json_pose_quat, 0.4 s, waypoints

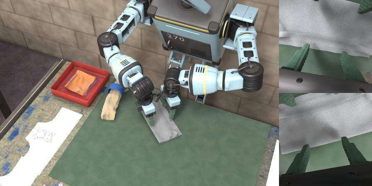R 553 1 904, -8 7 -99, 69 73 0, 66. L 483 68 903, 5 -6 -100, -68 -74 1, 66. Base. Camera 1402 426 2158, -58 -31 -75, -44 90 -3
{"right": {"position": [0.553, 0.001, 0.904], "rotation": [0.048, -0.369, -0.928, -0.017], "gripper": 0.066}, "left": {"position": [0.483, 0.068, 0.903], "rotation": [0.018, 0.931, -0.362, 0.034], "gripper": 0.066}, "base": [0.000, 0.000, 0.000]}

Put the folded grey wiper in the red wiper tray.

{"right": {"position": [0.555, 0.004, 0.902], "rotation": [0.049, -0.348, -0.936, -0.019]}, "left": {"position": [0.483, 0.065, 0.902], "rotation": [0.014, 0.939, -0.341, 0.033]}}
